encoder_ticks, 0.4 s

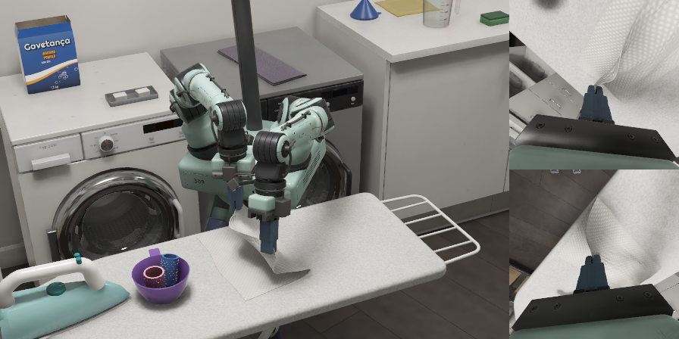R joints -45 58 1 38 -22 85 35, 412 188 977, 9 7 -99, -18 98 5, 2. L joints 22 46 55 39 -65 84 81, 555 328 978, 28 7 -96, -94 24 -26, 2. Torso joints 271. Camera 1901 891 2002, -80 -35 -49, -39 92 -3
1535,2707,2055,2486,1801,3015,2444,2,2296,2573,2677,2497,1310,3002,2969,2,271

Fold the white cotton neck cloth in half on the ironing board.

1551,2707,2046,2501,1808,3004,2482,0,2288,2586,2663,2497,1311,2975,3068,0,271
